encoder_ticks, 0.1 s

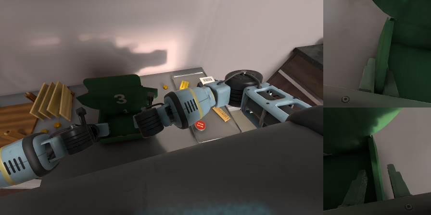R joints 91 18 -98 117 33 -95 103, 441 -30 868, 56 -3 -83, -6 -100 0, 37. L joints 74 50 -86 123 20 -73 77, 471 190 830, 61 -5 -79, -10 -99 -2, 9. Torso joints 451. Base. Head -14 56. Camera 157 -18 1354, 55 -14 -83, -25 -97 0
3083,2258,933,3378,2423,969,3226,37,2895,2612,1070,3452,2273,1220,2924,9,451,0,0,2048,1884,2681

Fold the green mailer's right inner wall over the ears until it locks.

3110,2266,987,3439,2520,918,3229,42,2910,2610,1078,3463,2292,1203,2918,0,452,0,0,2048,1885,2680
